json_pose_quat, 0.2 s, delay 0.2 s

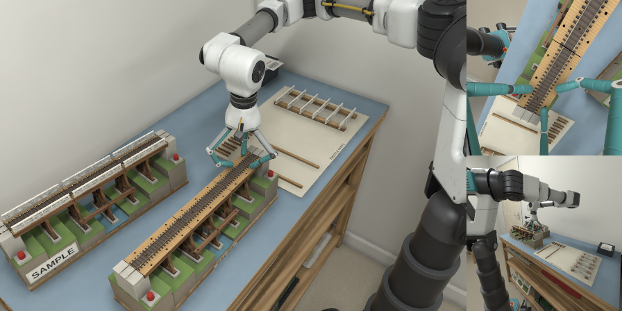R 409 -253 131, 0 0 -100, 74 -68 0, 48, tips 0 -30 167, 26 15 168, -26 15 168. Base. Camera 500 480 817, -7 -75 -66, -100 9 0
{"arm": {"position": [0.409, -0.253, 0.131], "rotation": [0.002, 0.915, 0.403, -0.001], "gripper": 0.048, "thumb": [0.000, -0.030, 0.167], "index": [0.026, 0.015, 0.168], "middle": [-0.026, 0.015, 0.168]}, "base": [0.000, 0.000, 0.000]}

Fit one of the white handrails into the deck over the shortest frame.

{"arm": {"position": [0.396, -0.266, 0.146], "rotation": [0.001, 0.920, 0.391, -0.002], "thumb": [0.000, -0.030, 0.168], "middle": [-0.027, 0.015, 0.168]}}
